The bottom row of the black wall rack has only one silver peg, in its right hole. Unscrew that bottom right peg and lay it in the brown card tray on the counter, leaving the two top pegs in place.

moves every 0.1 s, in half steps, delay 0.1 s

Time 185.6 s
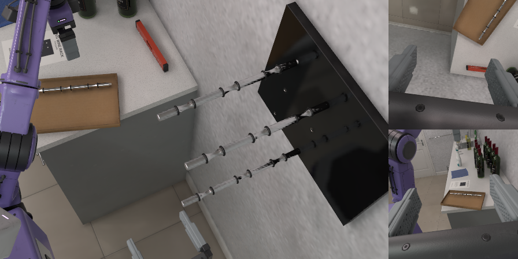C563 R492704303451507587587501549094e500737182 L437711411500600500456500590094e423697339

hold
E500490
E501466
E501437
L500500500 E501419
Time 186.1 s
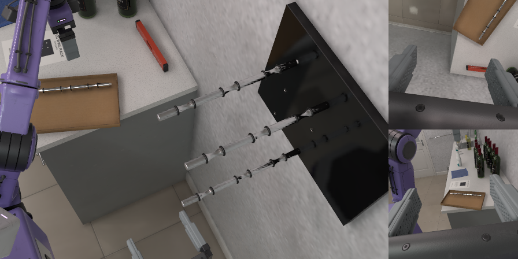C563 R492704303451507587587501550094e500737182 L437711411500600500456500590094e423697339

E501422
E501446
hold
hold
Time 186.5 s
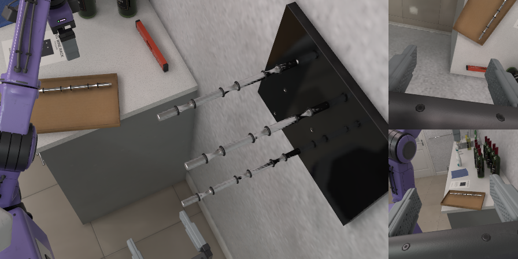C563 R492704303451507587587501550094e500737182 L437711411500600500456500590094e423697339

hold
hold
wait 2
R499504503498502492500 L509502500496510498500
R499510505497506483500 L520502498492522493500
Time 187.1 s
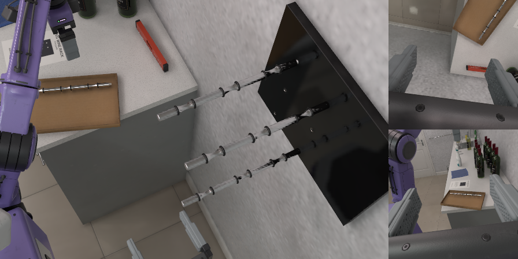C563 R492704303451507587587501549094e500737182 L437711411500600500456500590094e423697339

R499516510496508472500 L532504496487538489500
R502524515494510465500 L543506494482550485500
R501528518490512458500 L551508492478560482500
R502534520487512452500 L557510491476566479500
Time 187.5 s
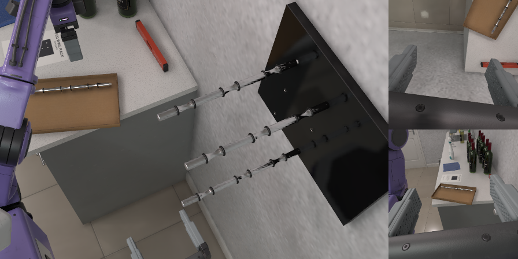C563 R492707305457517589588487545094e498734182 L443712410505599491478510597094e417695345

R503536521485512449500 L560510489477568476500
R504540523483510450500 L561510486478570473500e437504580
R504542523479508452500 L562510483480568472500e436512590
R506542522478506453500 L561508481481568471500e442524600
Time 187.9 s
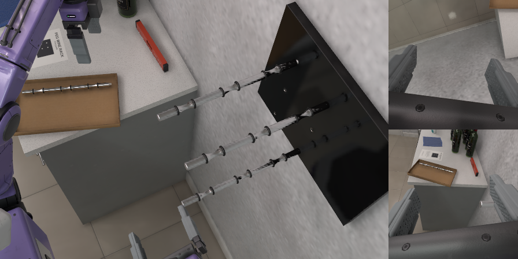C563 R492714308471536589584465542094e496727185 L453714408511596474521524595094e407696358

R507542524478506453500 L560508480485564469500e461532594
R508540523479506452500 L563508478487564468500e476544595
R508538523482506453500 L566510474487564466500e496542578
R509532520484506452500 L568508470488564463500e515536558
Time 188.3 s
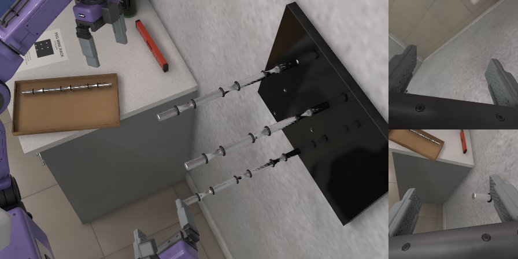C563 R493720312484552584575451544094e494722188 L462716405514591461555525579094e403700370

R509528516487504450500 L570510465489564460500e527524531
R508522514488504447500 L571512459492562458500e531518517
R508518509488506447500e484474516 L574514453497560454500e525510504
R508514509488506447500e488478519 L579516448500556452500
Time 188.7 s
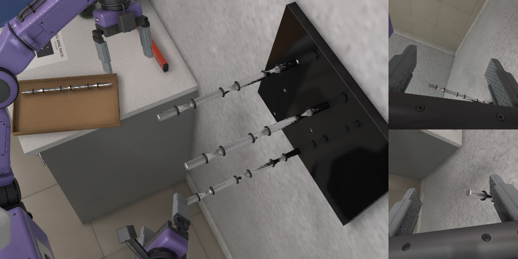C563 R495725315504561579558434547094e490716191 L474718400517585450585513550094e406705378

R507510508489506449500e495484519 L582518442505552449500
R505510509489506449500e493480520 L583520436510546446500
R506506506487506450500e495482524 L586518428516540443500
R505506504485506449500e493480527 L585518424522534441500
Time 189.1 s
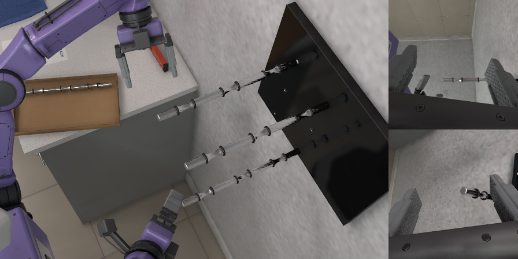C563 R496728317526561575537422551094e489712194 L488721390524580444597485520094e409705377

R504504502485508449500e495482531 L586516421526528441500
R504504502485508449500e493478532 L585516419531522441500
R505502504485508449500e487474533 L585514419534516439500
R505500504483510450500e489476536 L583512420537512440500e467476462
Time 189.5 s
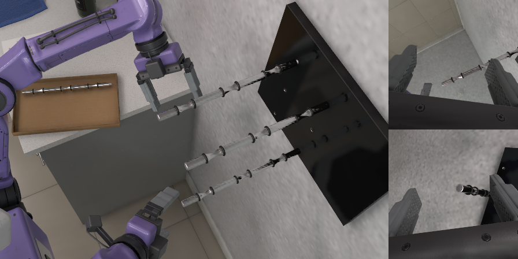C563 R497729318550555567512419558094e487708200 L505724375543575450585448495094e405699368

R504500502481510451500e487476542 L583510423540510440500e466492489
R501498502481512451500e492480546 L581506424540508440500e473502509
R502498503479512452500 L582504426541504439500e481502511
R502498503479514452500e481474548 L581500428541502439500e492498498
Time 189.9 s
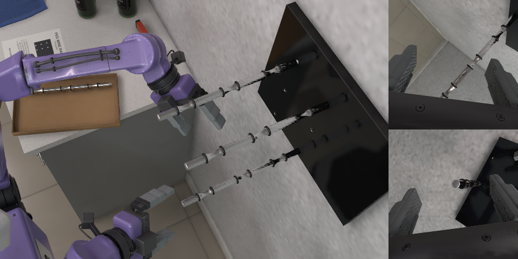C563 R498729318566546559495424565094e486705206 L518726363563568462565427477094e402698367

R503498501480514456500e484478548 L575498434542502444500
R501496497482512460500 L565496440537502449500
R501498497485510469500e484486537 L551498452530500460500
R500498500489508476500e489490529 L540500466522498469500
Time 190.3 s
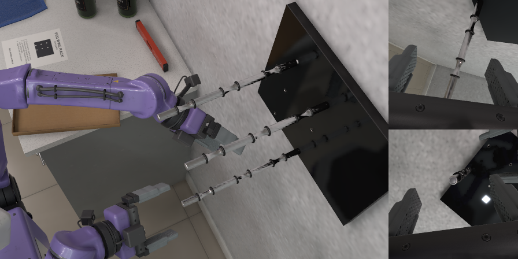C563 R498728319581533548481436575094e483701214 L531725351582551475537418457094e402698366

R501498502494506485500 L524500482512498481500
L511500491506500490500
R500500500
hold
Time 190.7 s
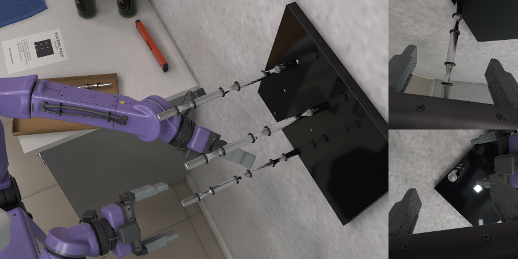C563 R498728319586526543478443579094e481699218 L536725346589541480526418449094e404697363

hold
R506502503490496490486 L506504499500500500486
R515506510479494475473 L515510498500500500473
R525512516466490460500e517506522 L527514494
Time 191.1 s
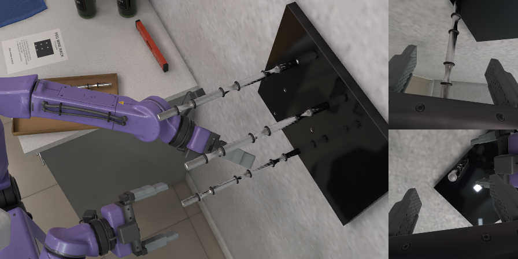C563 R499728319587524543475446580071e481699219 L537725346589540479525418449076e405697364

R532514519455490450488e526510529 L533518493500500500488
R534514520449490444500e543522535 L536518491
R534514520448492442488e541522536 L536520491500500500488
R532510519451494450500e532520528 L532516491
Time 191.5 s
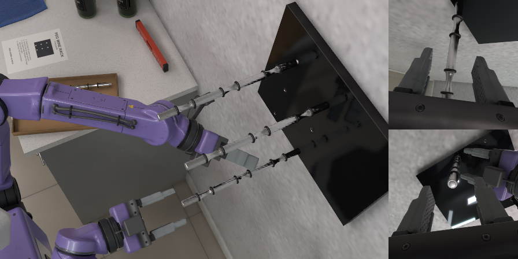C563 R504730322589509544459478588044e487702224 L542728345589540479525418449044e411698363

R528506516452498461487e518512520 L528516493500498500487
R523502512458500471500 L522512494
R516500507468500479500 L516508496
R509500504 L510504497500500500500
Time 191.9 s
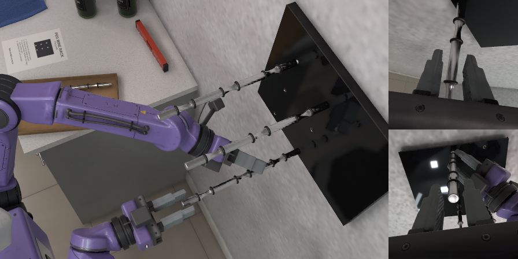C563 R509731325590501544456514589030e490704227 L547731344589541480526418449030e415699362

R504500502491500496500
hold
hold
hold
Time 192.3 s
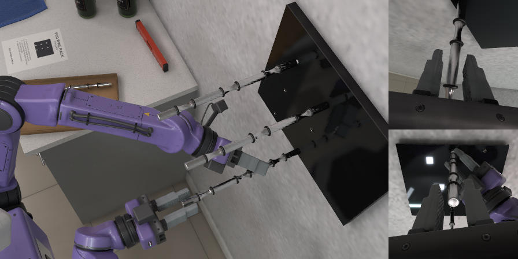C563 R510732325590500544456520588030e490704227 L548732344589541480526418449030e416699362

L499500498500500500483
hold
L500502500
hold
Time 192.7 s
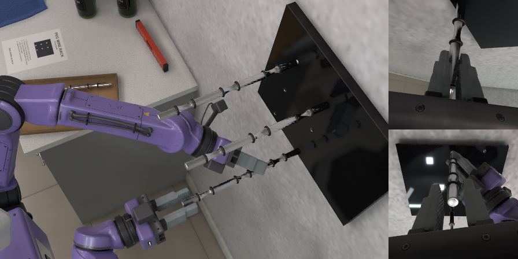C563 R510731325590501544456520588030e490704227 L548731344589540480526418449014e416699362

hold
hold
R500500500500500500493
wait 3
R500500500477500488477
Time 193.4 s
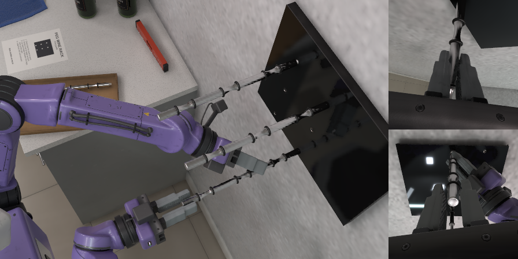C563 R510731325590501544456520588023e490704227 L548731344589540480526418449014e416699362

R500500500435498466500e499500498
R500500500394498448500e499498498
R500500500372498437500
R500500500366498434500e495496499
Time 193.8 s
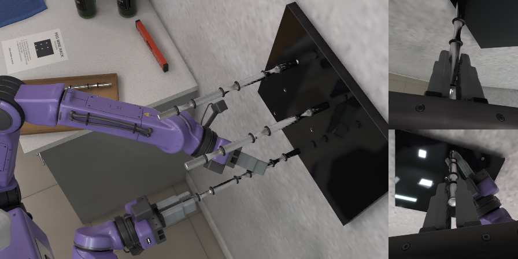C563 R510731325590500544465561571013e489703227 L548731343589540480525418449014e416699362

R498500501365498432500
R498500501366498434500e496498498
R498500501366498434500
R498502501366498434500e496500498
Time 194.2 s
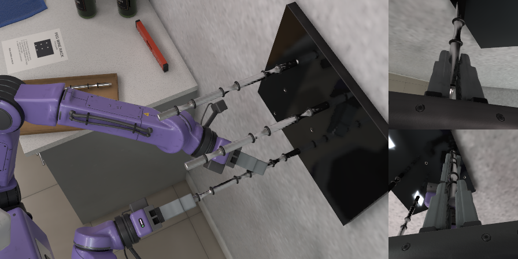C563 R510731325590500544494599512013e488702227 L548731343589540480525418449014e416699362

R499502503366498434500
R498502501366498434500e498500497
R498502501366498434500
R498502501363498433500e499498498
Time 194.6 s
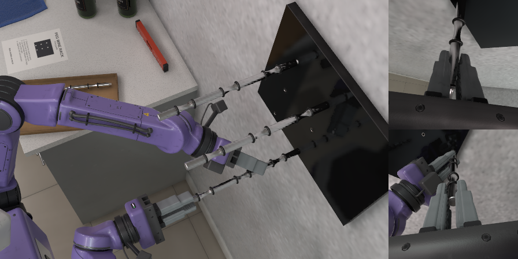C563 R510731325590500544530572438013e486702227 L548731343589540480525418449014e416699362

R498502501363498433500
R498504501363498433500e512506500
R497504499366498434500e523514500
R497502499366498434500e521514500
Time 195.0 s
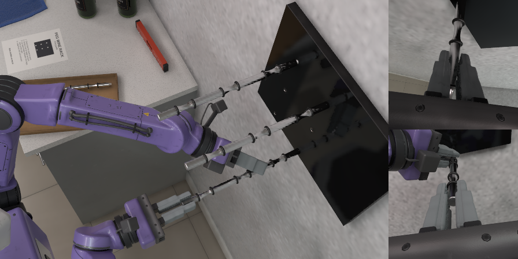C563 R509731325590500544544490411013e486701227 L548731343589540480525418449014e416699362

R496502498366498434500e508506498
R496502498366498434500e498500497
R494502497366498434500e495498496
R493502495366498434500
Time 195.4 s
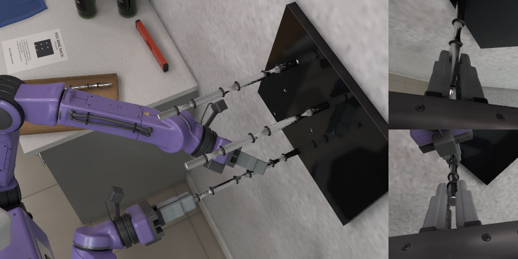C563 R509731325590500544524416451013e488702227 L548731344589540480525418449014e416699362

R493502495363498433500e494496497
R493502495388498444500e495496496
R493502495430500466500e499500498
Re498500497
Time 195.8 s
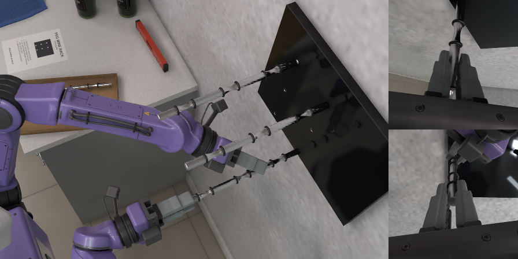C563 R509731325590500544485406531013e486702227 L548731344589540480525418449014e416699362

R493500495
hold
hold
R496500498545500523513
